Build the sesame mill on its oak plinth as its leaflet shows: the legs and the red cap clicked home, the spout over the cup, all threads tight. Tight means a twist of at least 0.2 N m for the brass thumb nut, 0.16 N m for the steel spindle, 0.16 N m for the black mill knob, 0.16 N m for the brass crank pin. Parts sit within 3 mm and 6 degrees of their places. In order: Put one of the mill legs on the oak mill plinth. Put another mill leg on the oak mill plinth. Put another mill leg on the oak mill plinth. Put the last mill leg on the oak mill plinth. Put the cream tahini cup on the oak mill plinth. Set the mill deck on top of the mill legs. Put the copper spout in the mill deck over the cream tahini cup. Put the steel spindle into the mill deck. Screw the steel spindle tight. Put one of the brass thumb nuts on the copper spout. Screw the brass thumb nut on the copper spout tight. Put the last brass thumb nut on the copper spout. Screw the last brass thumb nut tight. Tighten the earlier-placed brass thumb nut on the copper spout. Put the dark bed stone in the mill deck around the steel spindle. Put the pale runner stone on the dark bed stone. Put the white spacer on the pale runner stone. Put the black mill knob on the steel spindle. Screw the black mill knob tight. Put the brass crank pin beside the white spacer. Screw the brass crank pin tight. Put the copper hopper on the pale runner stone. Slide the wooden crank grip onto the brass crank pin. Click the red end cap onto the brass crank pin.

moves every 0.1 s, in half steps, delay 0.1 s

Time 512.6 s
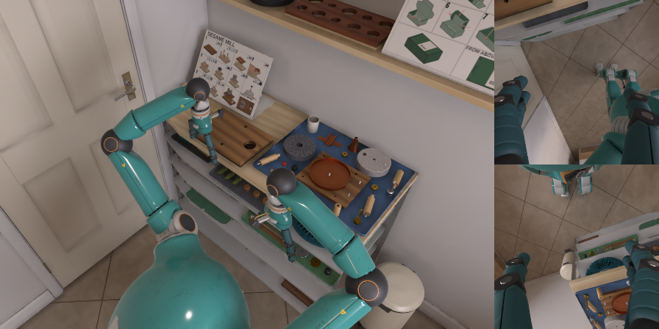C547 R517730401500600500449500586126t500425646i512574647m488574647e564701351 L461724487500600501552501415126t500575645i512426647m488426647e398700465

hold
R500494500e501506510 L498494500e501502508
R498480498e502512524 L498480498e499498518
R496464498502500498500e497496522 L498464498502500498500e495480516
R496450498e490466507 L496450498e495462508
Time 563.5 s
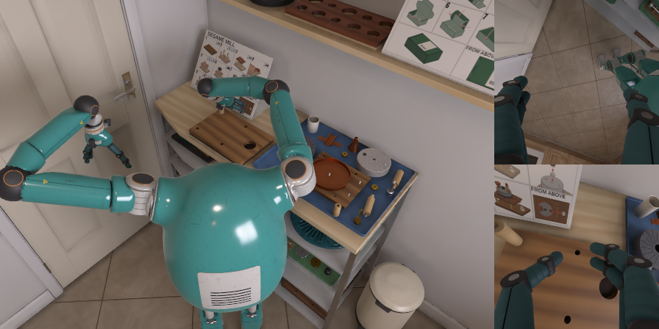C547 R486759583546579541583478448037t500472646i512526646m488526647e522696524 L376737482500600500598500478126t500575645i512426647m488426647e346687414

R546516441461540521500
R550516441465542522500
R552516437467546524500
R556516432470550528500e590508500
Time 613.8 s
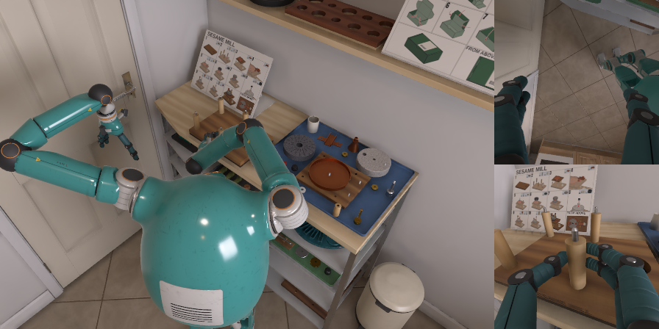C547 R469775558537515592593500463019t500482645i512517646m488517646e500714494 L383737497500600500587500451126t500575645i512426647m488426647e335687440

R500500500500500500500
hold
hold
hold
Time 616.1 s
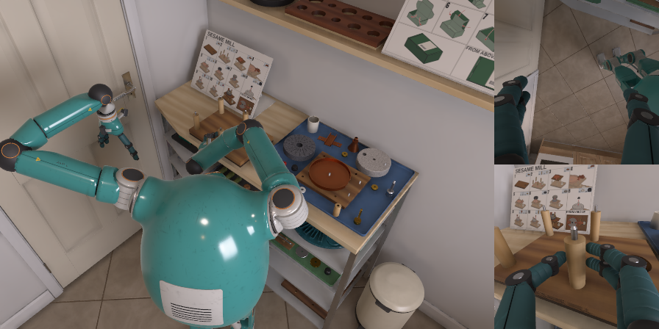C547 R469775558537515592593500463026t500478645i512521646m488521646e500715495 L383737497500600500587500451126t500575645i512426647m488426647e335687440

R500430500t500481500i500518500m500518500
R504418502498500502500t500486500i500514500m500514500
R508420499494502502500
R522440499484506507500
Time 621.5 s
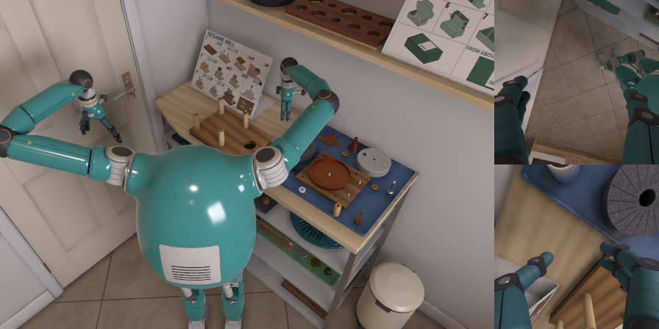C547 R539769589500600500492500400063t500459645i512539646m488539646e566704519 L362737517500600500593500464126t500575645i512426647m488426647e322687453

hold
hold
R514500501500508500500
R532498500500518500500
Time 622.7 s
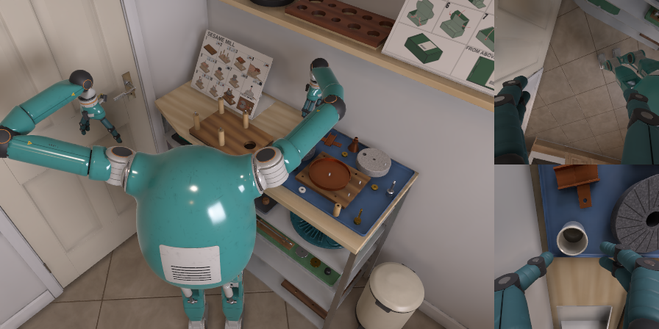C547 R570771590500600500437500422063t500459645i512539646m488539646e571706515 L362737516500600500593500464126t500575645i512426647m488426647e322687453

R510510501
R502504500500502500500
hold
hold
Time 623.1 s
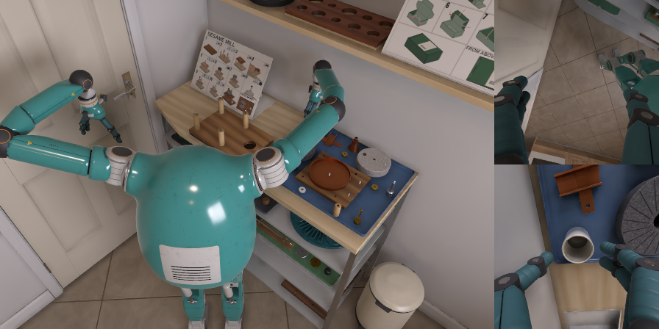C547 R573773590500600500433500425063t500459645i512539646m488539646e571708516 L362737516500600500593500464126t500575645i512426647m488426647e322687453

R498510500
R498522500
R498536500500498500500
R498542502
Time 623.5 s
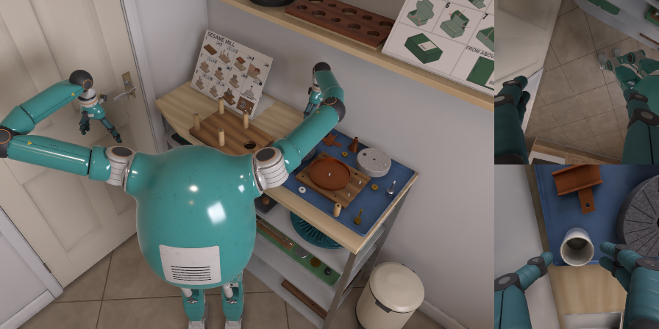C547 R572776590500600500434500425063t500459645i512539646m488539646e571709516 L362737516500600500593500464126t500575645i512426647m488426647e322687453

R500536500
R500524500
hold
hold
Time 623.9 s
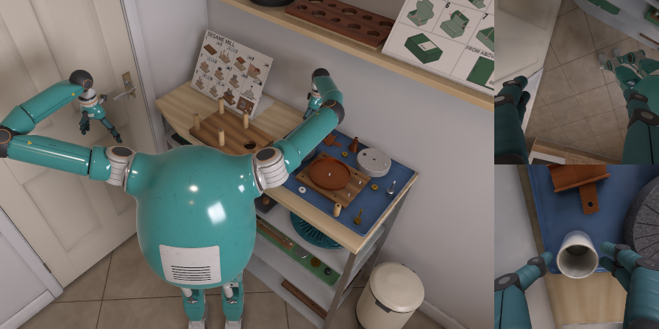C547 R572782590500600500434500425063t500459645i512539646m488539646e571712516 L362737516500600500593500464126t500575645i512426647m488426647e322687453

R500500500
hold
Rt500504500i500496500m500496500
Rt500505500i500495500m500495500
Rt500505500
Rt500505500i500495500m500495500
Rt500505500i500495500m500495500
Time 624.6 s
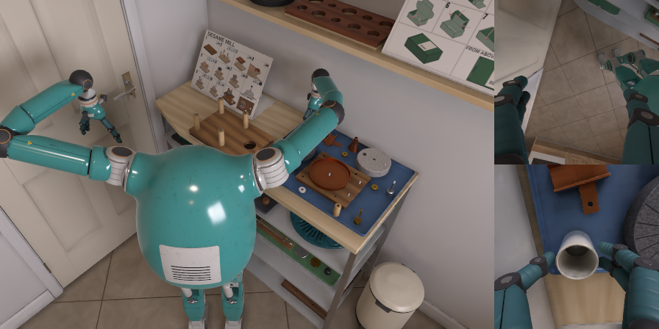C547 R572782590500600500434500425056t500463645i512536646m488536646e571712516 L362737516500600500593500464126t500575645i512426647m488426647e322687453

Rt500505500i500495500m500495500
Rt500505500i500495500m500495500
Rt500501500i500500501m500495500
Ri500499500m500499500
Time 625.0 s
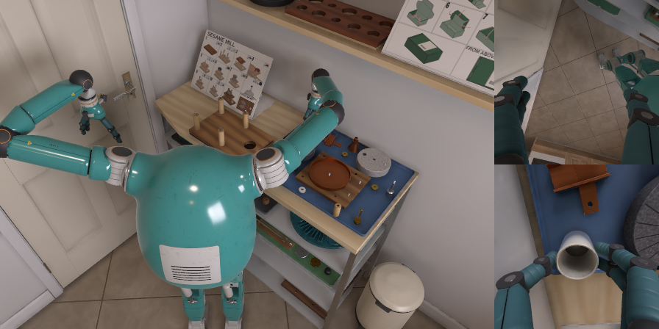C547 R572782590500600500434500425047t500467646i512532647m488530647e571712516 L362737516500600500593500464126t500575645i512426647m488426647e322687453

Rt500507499i500494499m500495499
Rt500515497i500489498m500491498
Rt500519495i500486497m500487497
R500498500
R500486500t500518495i500485497m500485497
R496472498i500485496
R479454491500492500500
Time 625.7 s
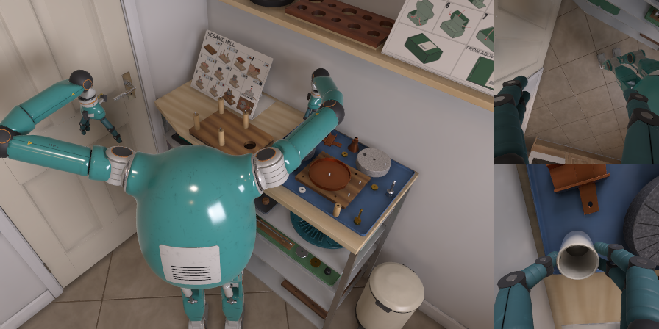C547 R572781590500600500434500425043t500470645i512531647m488530647e571712516 L362737516500600500593500464126t500575645i512426647m488426647e322687453

R457444481500482500500
R428448469500472500500
R405462456500464500500e514462475
R393474451500458500500
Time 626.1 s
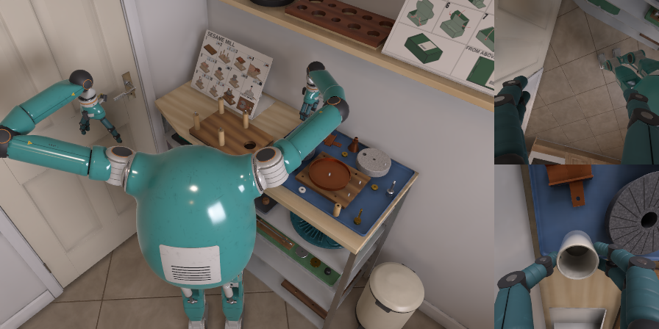C547 R563771586500600500444500417043t500469645i512530646m488529647e573705512 L362737516500600500593500464126t500575645i512426647m488426647e322687453

R391482451498456500500
R389490449498456500500
R389494451498456502500
R389498451498456502500
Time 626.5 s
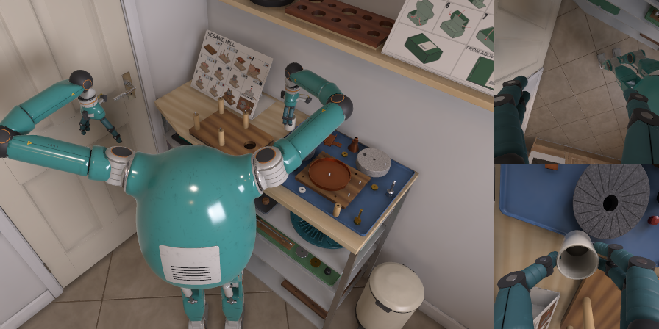C547 R540767576501600500472501404043t500469645i512530646m488529647e574700510 L362737516500600500593500464126t500575645i512426647m488426647e322687454

R389502449498456500500
R389504449500456500500e472492528
R393508451500458502500e464492532
R407516458498464502500
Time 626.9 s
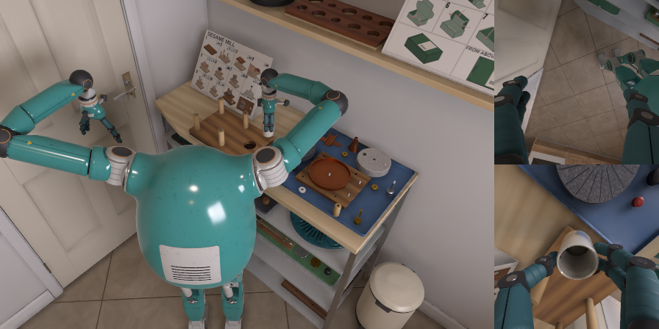C547 R516767565501600500505500400043t500469645i512530646m488529647e570699514 L362737516500600500593500464126t500575645i512426647m488426647e322687453

R426522467498470502500
R455530479498482500500
R479528491500492500500
R496516498
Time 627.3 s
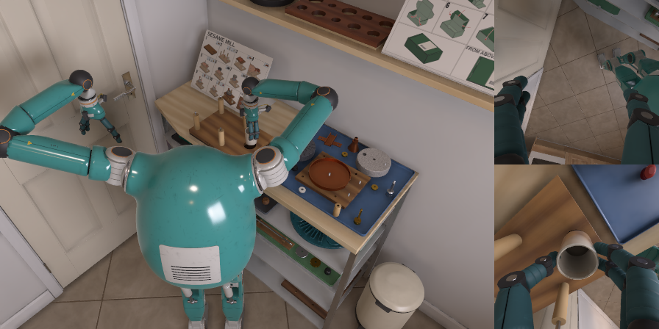C547 R500772557501600500526499404043t500469645i512530646m488529647e563700520 L362737516500600500593500464126t500575645i512426647m488426647e322687453

hold
hold
R500500500
hold
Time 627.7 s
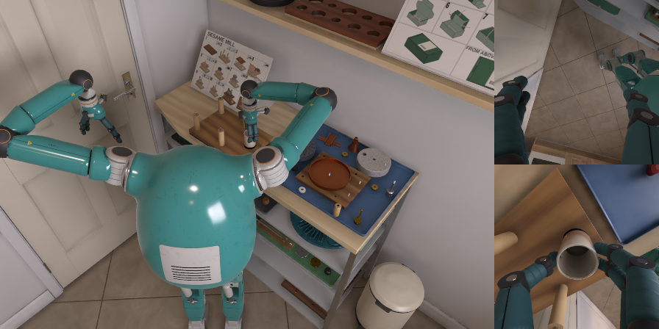C547 R499774557501600500527500404043t500469645i512530646m488529647e563701521 L362737516500600500593500464126t500575645i512426647m488426647e322687453

R500502502
R500506502498500502500
R500510502
R500510502498500502500
R498508500
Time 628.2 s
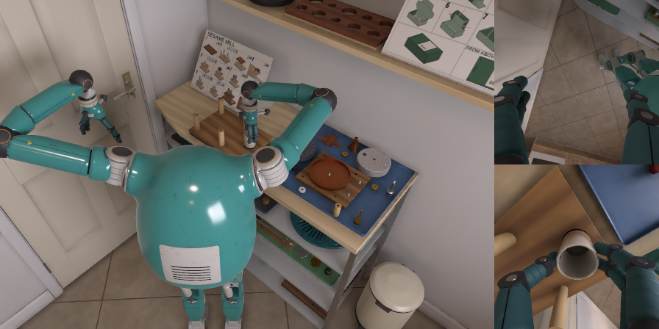C547 R499776557500600499527499404043t500469645i512530646m488529647e563702521 L362737516500600500593500464126t500575645i512426647m488426647e322687453

R498508500
R500510500
R502512500
R502510500
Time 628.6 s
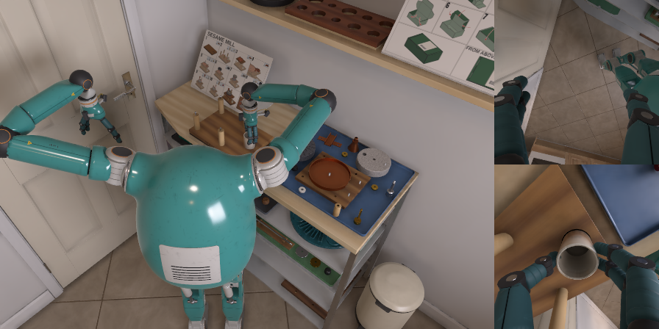C547 R499778557499600498527499404043t500469645i512530646m488529647e563704521 L362737516500600500593500464126t500575645i512426647m488426647e322687453

R500510500
R500510500
R500510500
R500508500
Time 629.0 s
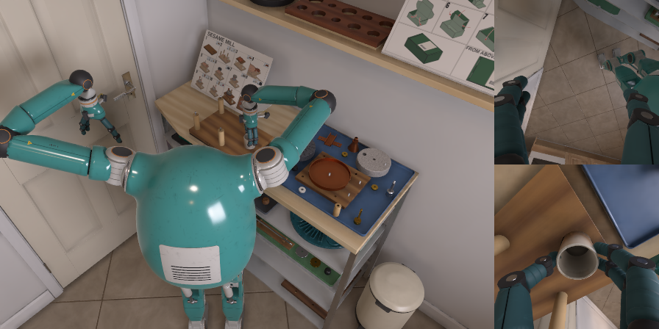C547 R499780557499600498527499404043t500469645i512530646m488529647e563705522 L362737516500600500593500464126t500575645i512426647m488426647e322687453

R500508500
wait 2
Rt500509498i500492499m500493499
R500500500t500501500i500500501m500500501
R500498500t500498500i500501500m500501500
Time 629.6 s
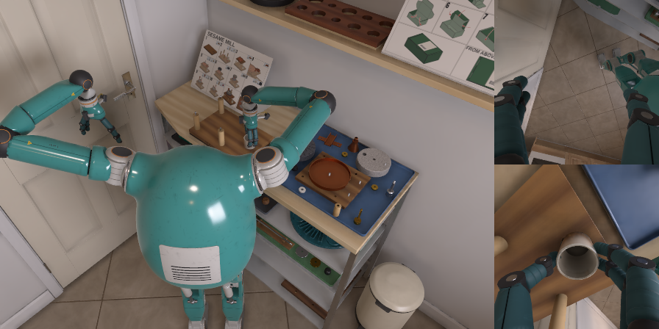C547 R499781557499600499527499404044t500469645i512531647m488530647e563705522 L362737516500600500593500464126t500575645i512426647m488426647e322687453

R500494500t500497500i500503500m500503500
R500484500t500497499i500503499m500504499
R500470500t500493500i500508500m500509500
R508452495t500485500i500515500m500515500
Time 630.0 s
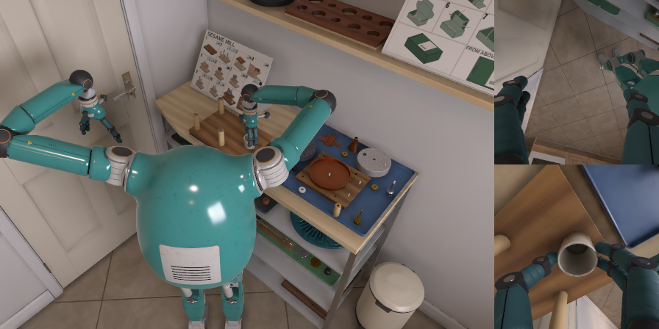C547 R499779557499600499527499404051t500466645i512534647m488533647e563705521 L362737516500600500593500464126t500575645i512426647m488426647e322687453

R521442489t500478501i500522500m500522500
R549454475500498500500t500477500i500526499m500526499
R576476463t500481500i500520499m500520499
R597494452500498500500t500487499e571486419
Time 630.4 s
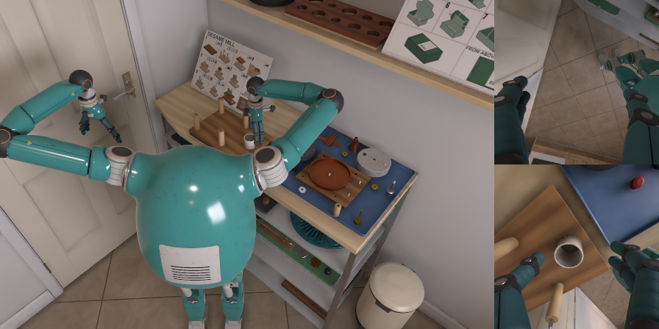C547 R507769554499600499528499404098t500443646i512558647m488557647e568700516 L362737516500600500593500464126t500575645i512426647m488426647e322687453

R607504447500496500500i500505500e572488405
R609508445m500502500e566492398
R611510445500496498500t500499500
R611512445
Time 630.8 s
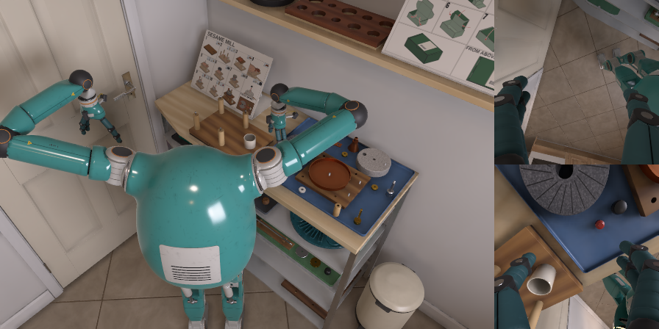C547 R529769542499600499530500405115t500434645i512566647m488565647e583697496 L362737516500600500593500464126t500575645i512426647m488426647e322687453

R611512445498498498500
R611510445498496498500
R611510445
R609510445500496500500
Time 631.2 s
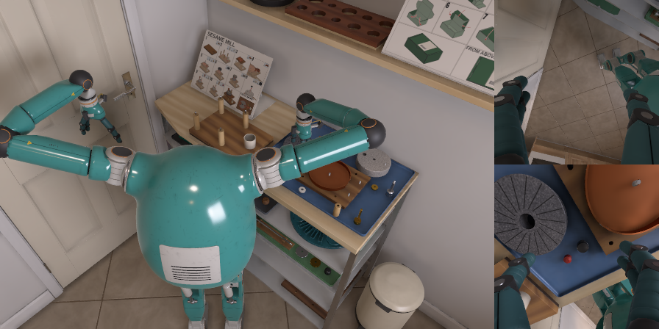C547 R553772531500600499533499406115t500433645i512566647m488566647e592696472 L362737516500600500593500464126t500575645i512426647m488426647e322687453

R609510447
R601514449500498498500
R587518456500498498500e494496438
R560520470
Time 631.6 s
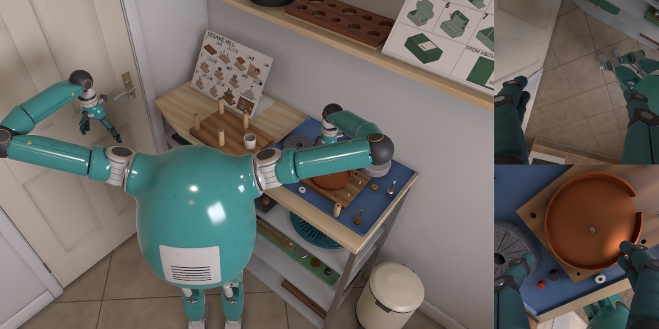C547 R575775519500600499534499406115t500433645i512566647m488566647e592693452 L362737516500600500593500464126t500575645i512426647m488426647e322687453

R533516486
R514510493
hold
hold
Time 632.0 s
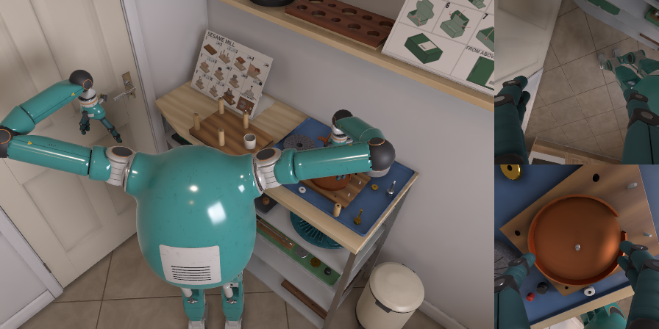C547 R582778516500600499535499406115t500433645i512566647m488566647e591693447 L362737516500600500593500464126t500575645i512426647m488426647e322687453

hold
R500510502
R500520502500498500500
R500534502
R500544500
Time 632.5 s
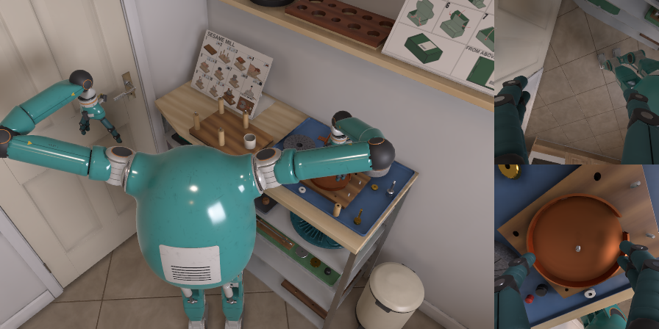C547 R582780516500600499535499406115t500433645i512566647m488566647e591693448 L362737516500600500593500464126t500575645i512426647m488426647e322687453

R500538500
R500524500
R500512500
hold
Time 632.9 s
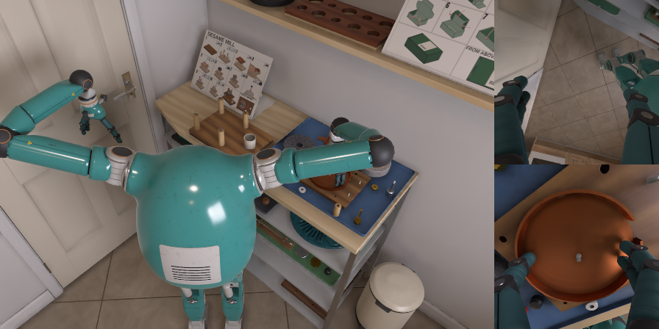C547 R582787516500600499536499407115t500433645i512566647m488566647e592694451 L362737516500600500593500464126t500575645i512426647m488426647e322687453

hold
Rt500498502i500504501m500503501
Rt500492499i500509498m500509498
Rt500493498i500510498m500509498
Rt500488495i500511496m500510497
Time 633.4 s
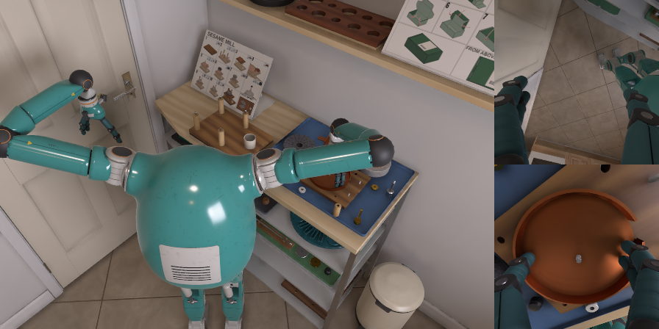C547 R582788516500600499535499406121t500431646i512570647m488569647e592694451 L362737516500600500593500464126t500575645i512426647m488426647e322687453

Rt500486493i500510496m500508497
Ri500513494m500508497
Rt500484492i500517492m500510496
Ri500519490m500511495
Ri500520490m500513494
Rt500482493i500520489m500516492
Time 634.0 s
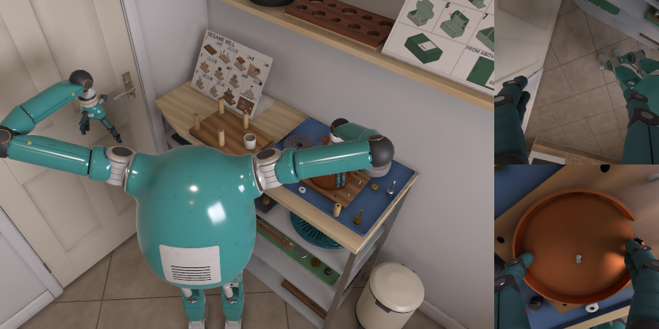C547 R582788516500600499535500406126t500431645i512574646m488576645e592694451 L362737516500600500593500464126t500575645i512426647m488426647e322687453

R500500500i500520489m500518490
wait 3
R502500498
hold
R502500498t500485495i500508497m500509496
Rt500482494i500509496m500510495
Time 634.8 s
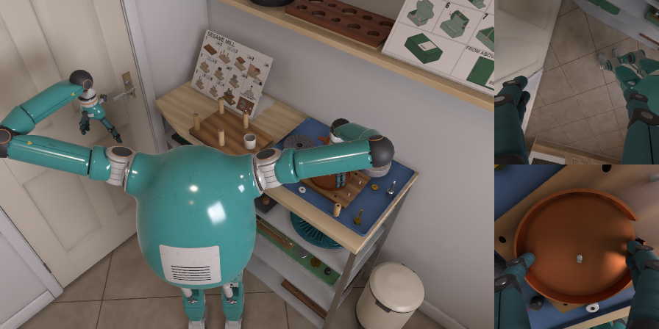C547 R582788517499600500535500407126t500432645i512575645m488577645e592694451 L362737516500600500593500464126t500575645i512426647m488426647e322687453

Rt500479493i500510496m500512495
Rt500477490i500514494m500515493
Rt500471485i500517492m500519490
Rt500470483i500520490m500520489
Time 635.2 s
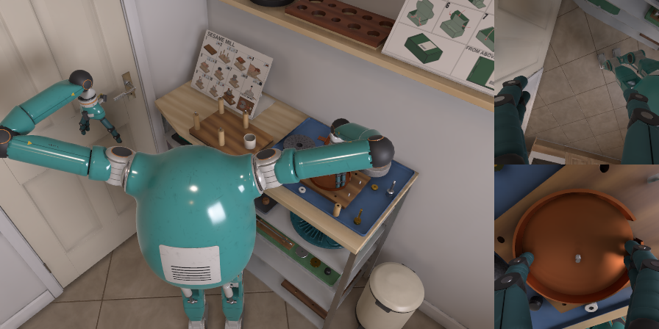C547 R582788516500600499535500407126t500430647i512573646m488575647e592694451 L362737516500600500593500464126t500575645i512426647m488426647e322687453

hold
R500502502
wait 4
R500500502
R500498502
R500488502
R500474502
R498460500
R498450500
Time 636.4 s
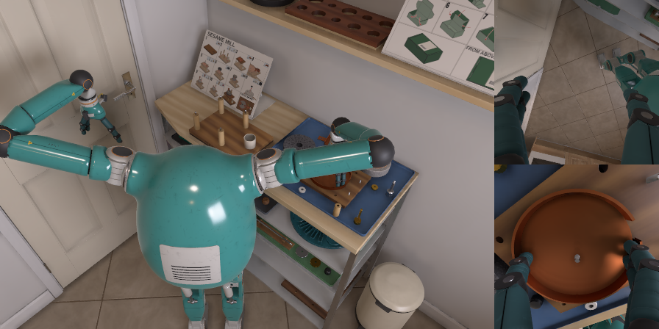C547 R582786516500600499535499406126t500429647i512572647m488574647e592694450 L362737517500600500593500464126t500575645i512426647m488426647e322687453

R500454500
R500468500
R500482500
hold
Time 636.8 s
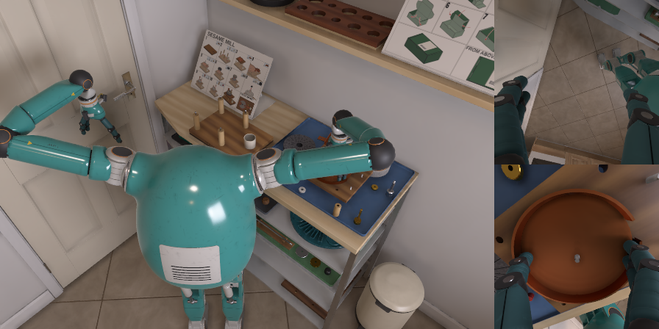C547 R582777516500600499535499407126t500429647i512572647m488574647e591693447 L362737516500600500593500464126t500575645i512426647m488426647e322687453

R500494500
hold
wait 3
R498498502
hold
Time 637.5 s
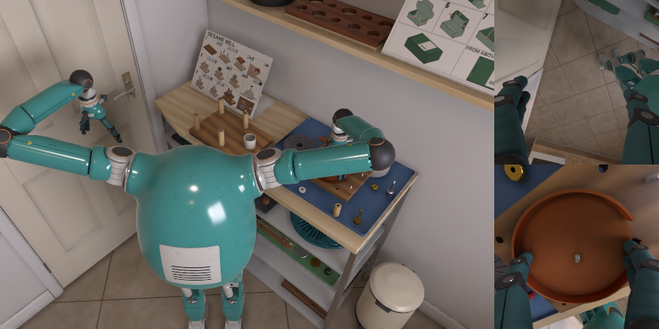C547 R582776516500600499535500407126t500429647i512572647m488574647e591693446 L362737516500600500593500464126t500575645i512426647m488426647e322687453

hold
hold
R496484500
R492472503
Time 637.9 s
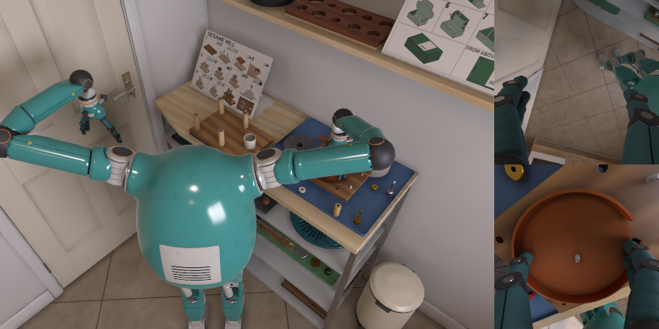C547 R582777516500600499535499407126t500429647i512572647m488574647e591693447 L362737516500600500593500464126t500575645i512426647m488426647e322687453

R475460514
R456458527
R435462542
R421470549
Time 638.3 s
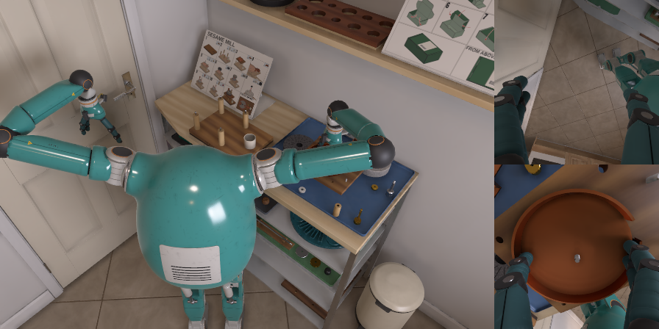C547 R575769520500600499535499406126t500429647i512572647m488574647e591693449 L362737516500600500593500464126t500575645i512426647m488426647e322687453

R415474551
R415474551
R415474551
R415474551e486502589 Le500500502
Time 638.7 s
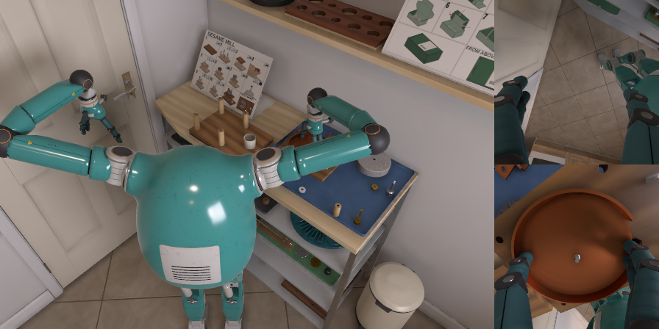C547 R557764532500600499535499406126t500429647i512572647m488574647e592695464 L362737516500600500593500464126t500575645i512426647m488426647e322687453

R415474553e480498589
R415472553500500500500e472496592
R415474551e466498590
R417474551e459496587
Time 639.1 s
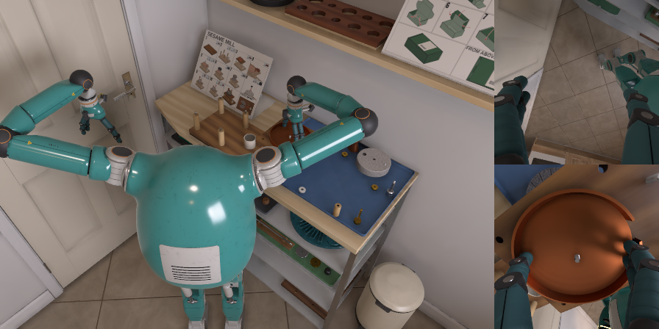C547 R539759543500600499535499406126t500429647i512572647m488574647e588695484 L362737517500600500593500464126t500575645i512426647m488426647e322687454

R417474551e453498585
R415474550e447498584
R413474552e441492578
R415472551500500500500e436490572
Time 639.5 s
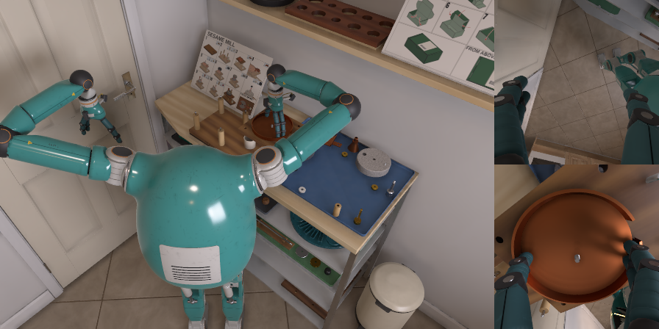C547 R521754554500600499535499406126t500429647i512572647m488574647e578695502 L362737517500600500593500464126t500575645i512426647m488426647e322687454

R417474551e432492568
R417478551e428494565
R415480551e424494559
R413484552e417496555
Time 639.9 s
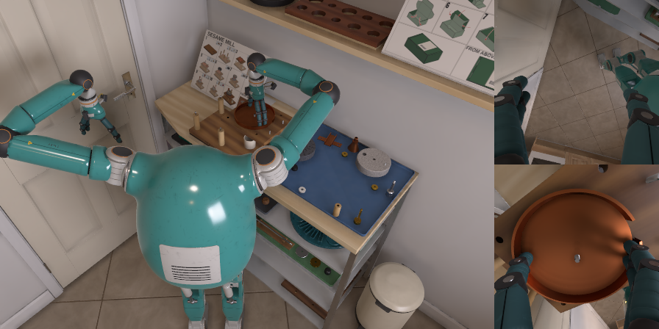C547 R503749565501600498535498406126t500429647i512572647m488574647e564693518 L362737517500600500593500464126t500575645i512426647m488426647e322687454

R411490554e411500552
R409494556e405504546
R409498556e400508540
R411500554e398508535
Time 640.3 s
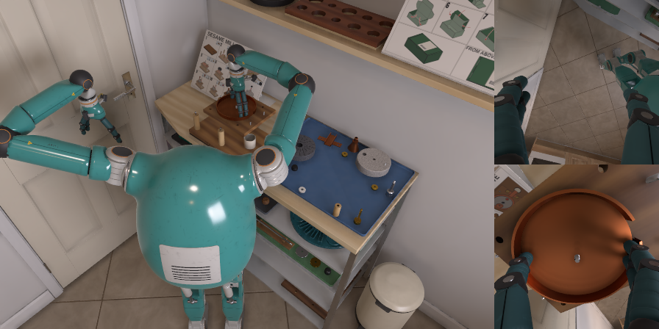C547 R484748577501600498535498406126t500429647i512572647m488574647e544693529 L362737516500600500593500464126t500575645i512426647m488426647e322687453

R425512545e409514526
R442522536e427518517
R467524522e458516509
R487524509e484514505
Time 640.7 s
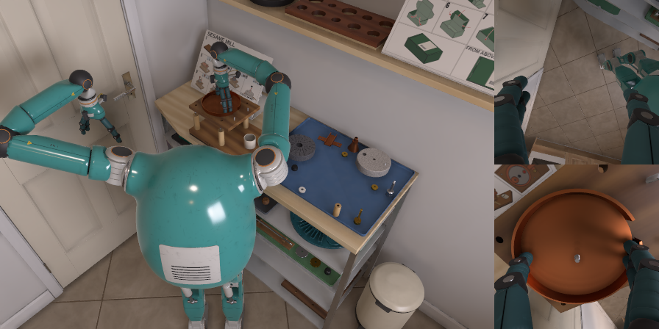C547 R469751586501600499535499406126t500428647i512571647m488574647e525696535 L362737517500600500593500464126t500575645i512426647m488426647e322687453

R498514502e498508502
Re502500500
hold
hold
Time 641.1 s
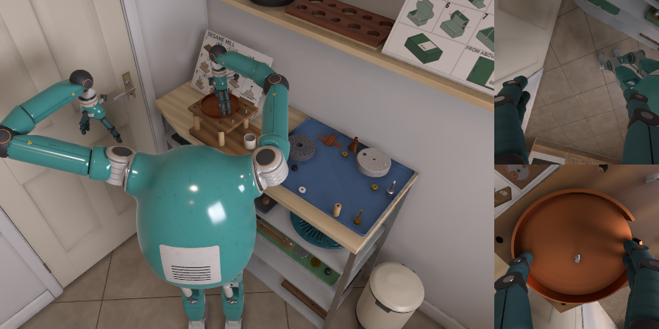C547 R468755587501600499535499406126t500429647i512572647m488574647e523698536 L362737517500600500593500464126t500575645i512426647m488426647e322687453

R500496500
R500500500
R500504500
R500506500
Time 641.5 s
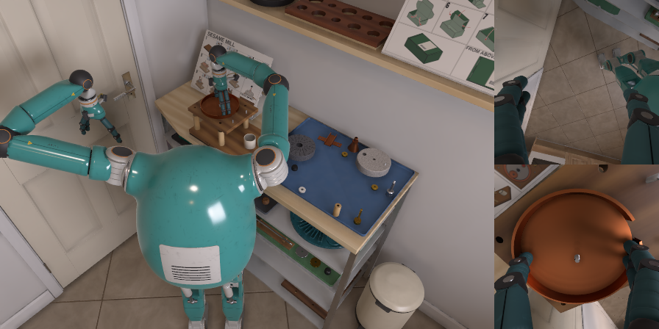C547 R468755587501600499535499406126t500429647i512572647m488574647e523699536 L362737517500600500593500464126t500575645i512426647m488426647e322687453

R500506500
R502506500
R502506500
R500508498
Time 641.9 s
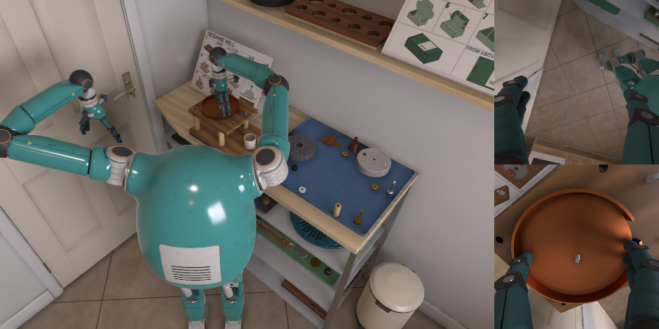C547 R468757587501600499535499406126t500429647i512572647m488574647e523700536 L362737517500600500593500464126t500575645i512426647m488426647e322687453

R500506498
R500506500
R500506500
R500506498
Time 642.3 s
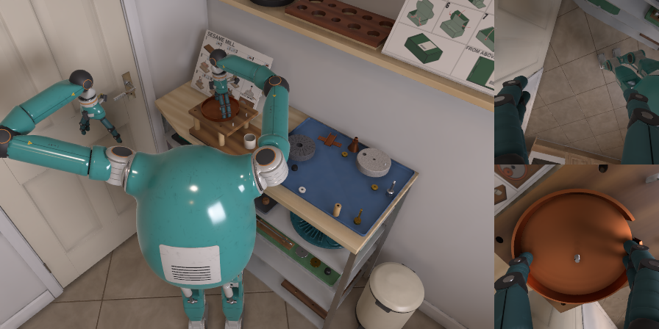C547 R468759587501600499535499406126t500429647i512572647m488574647e523701537 L362737517500600500593500464126t500575645i512426647m488426647e322687453

R500506498
R500504500
R500502500
hold
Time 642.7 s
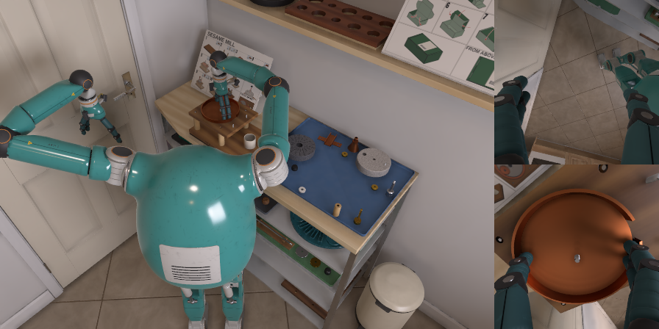C547 R469761587501600499535499406126t500429647i512572647m488574647e523702537 L362737516500600500593500464126t500575645i512426647m488426647e322687453

hold
R500502498t500502498i500493499m500492499
Rt500508498i500489499m500488499
Rt500509499i500489500
Rt500511500i500488500m500488500
R500498500t500509500i500488500m500488500
